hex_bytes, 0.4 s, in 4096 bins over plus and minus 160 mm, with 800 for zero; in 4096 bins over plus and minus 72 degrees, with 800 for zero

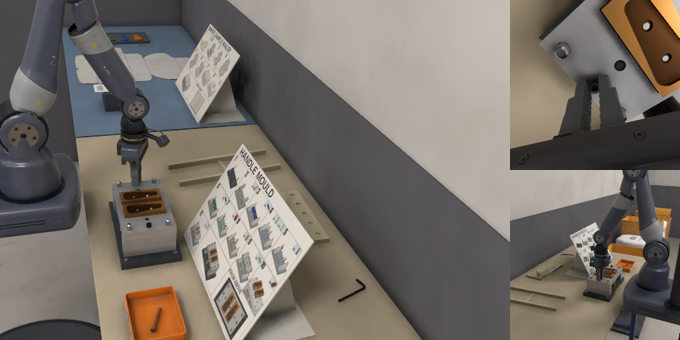R -266 790 1295, 0 100 0, -5 0 -100, 12. Base. Camera 899, 4 49 87, 100 -7 0

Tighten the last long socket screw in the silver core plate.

7FD7FC8038007FED57FFF800800800
